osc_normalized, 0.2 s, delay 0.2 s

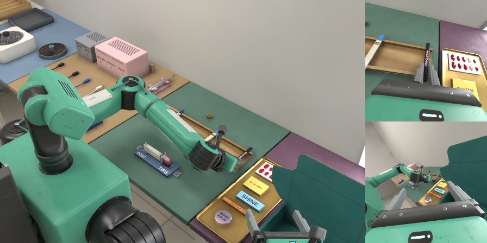R 342 -440 241, 60 79 -14, 76 -61 -22, 110. L 604 -132 32, 77 -1 -63, 0 -100 2, 13. Base. Camera -228 -728 1030, 54 55 -63, 70 -72 -3

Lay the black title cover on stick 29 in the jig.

[0.000, 0.000, 0.000, 0.000, 0.000, 0.000, -1.00, -0.016, 0.024, 0.101, 0.003, 0.001, -0.106, 0.85, 0.000, 0.000, 0.000]
